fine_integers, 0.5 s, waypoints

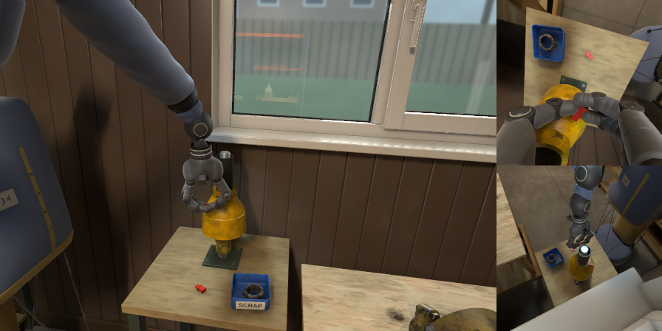R 606 147 932, 6 14 -99, -99 -12 -7, 0, tips 0 -13 159, 15 0 157, -15 15 161. Base. Camera 767 -661 1340, -5 95 -31, 100 7 4
60604,14651,93244,-22441,19832,821,0,0,-1290,15908,1517,39,15710,-1517,1505,16095,0,0,0

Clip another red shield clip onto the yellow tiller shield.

62113,16545,94214,-22459,19788,782,0,0,-488,15396,1517,39,15610,-1517,407,15586,4,-7,-1
